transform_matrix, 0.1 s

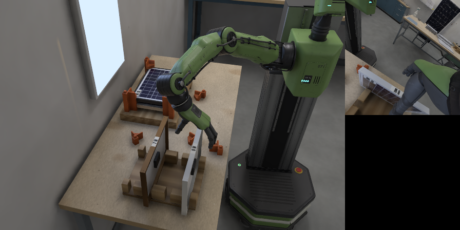R 516 -458 255, -3 -13 -99, 13 98 -14, 96, tips 15 -12 123, 21 104 125, 4 106 125, -13 107 122. Base. Camera 1272 -432 972, -76 -10 -64, -13 99 0
matrix: -0.992 0.127 -0.027 0.516 0.129 0.982 -0.135 -0.458 0.009 -0.137 -0.991 0.255; gripper: 0.096; thumb: 0.015 -0.012 0.123; index: 0.021 0.104 0.125; middle: 0.004 0.106 0.125; ring: -0.013 0.107 0.122
base: 0.000 0.000 0.000

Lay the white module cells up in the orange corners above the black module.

matrix: -0.992 0.127 -0.027 0.517 0.130 0.982 -0.135 -0.458 0.009 -0.138 -0.990 0.254; gripper: 0.089; thumb: 0.015 0.000 0.124; index: 0.021 0.097 0.125; middle: 0.004 0.099 0.125; ring: -0.013 0.099 0.122
base: 0.000 0.000 0.001
